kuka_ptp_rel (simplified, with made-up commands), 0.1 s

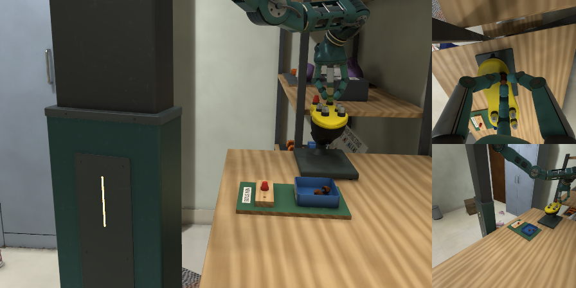R joints 49 49 46 38 -104 73, 486 -368 1012, 7 -7 -99, -46 -89 3, 14, tips 0 -16 152, 13 8 152, -13 7 152. Torso joints 814. Base. Camera -880 -432 1207, 93 28 -25, 29 -96 1

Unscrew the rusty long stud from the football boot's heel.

PTP_REL {A1 0.04, A2 -3.04, A3 5.65, A4 -0.23, A5 5.20, A6 10.38}
GRIP(14.7)
